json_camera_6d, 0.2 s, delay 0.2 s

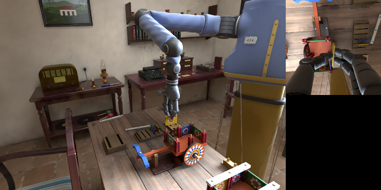R 156 109 932, 3 93 37, -28 -35 89, 0, tips 0 -12 176, 15 11 178, -15 11 178. Base. Camera 676, -4 -94 -34
{"arm": {"position": [0.156, 0.109, 0.932], "rotation": [-0.958, 0.137, -0.252, -0.285, -0.348, 0.893], "gripper": 0.000, "thumb": [0.000, -0.012, 0.176], "index": [0.015, 0.011, 0.178], "middle": [-0.015, 0.011, 0.178]}, "base": [0.000, 0.000, 0.000]}

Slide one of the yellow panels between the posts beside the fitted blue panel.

{"arm": {"position": [0.167, 0.116, 0.918], "rotation": [-0.918, 0.173, -0.357, -0.396, -0.333, 0.856], "gripper": 0.001, "thumb": [0.000, -0.001, 0.172], "index": [0.015, 0.003, 0.175], "middle": [-0.015, 0.002, 0.174]}, "base": [0.000, 0.000, 0.000]}
